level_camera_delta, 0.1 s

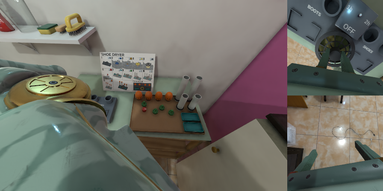R 52 891 -544, -9 84 -53, -96 -21 -17, 110. L -421 484 363, -9 100 -4, 95 10 28, 31. Base. Head 50 49. Camera 1390, 0 75 66, 100 0 0

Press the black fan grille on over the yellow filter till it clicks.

R500500500 L498502499500500500490 B500500500
